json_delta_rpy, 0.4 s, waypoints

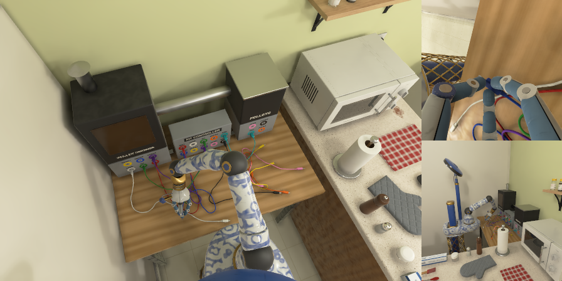R 367 222 53, -56 16 -81, 79 -21 -58, 11, tips 0 -18 146, 11 1 147, -11 1 147. Base. Camera 9 180 1335, 47 -15 -87, -32 -95 -1

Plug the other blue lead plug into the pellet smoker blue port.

{"arm": {"position": {"x": 3.4, "y": 30.8, "z": -0.5}, "rotation": {"roll": -2.5, "pitch": -2.9, "yaw": -26.9}, "grip": 0.00, "thumb": {"thumb_x": 0.0, "thumb_y": -0.1, "thumb_z": 0.0}, "index": {"index_x": -16.9, "index_y": -1.6, "index_z": -7.4}, "middle": {"middle_x": 16.8, "middle_y": -2.2, "middle_z": -7.7}}}
